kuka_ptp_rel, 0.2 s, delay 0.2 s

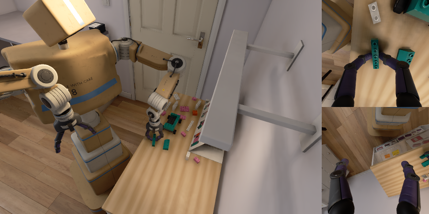R joints 126 15 -100 124 -70 27 111, 283 -122 1043, 0 0 -100, 0 100 0, 126, tips 0 -74 146, 0 74 147. L joints 87 32 -115 107 -64 -12 28, 338 243 801, 0 0 -100, 70 72 0, 13, tips 0 15 146, 0 -14 147. Torso joints 515. Base. Camera 811 -146 1660, -53 48 -70, 63 77 5

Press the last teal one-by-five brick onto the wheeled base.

R: PTP_REL {A1 0.06, A2 0.01, A3 0.04, A4 0.00, A5 -0.02, A6 0.07, A7 0.01}
L: PTP_REL {A1 4.09, A2 0.80, A3 -0.49, A4 3.19, A5 -1.34, A6 2.57, A7 2.06}
L: GRIP(0.0)
L: SET_thumb({thumb_x 0.0, thumb_y -16.9, thumb_z -11.0})
L: SET_index({index_x 0.0, index_y 22.9, index_z -18.1})
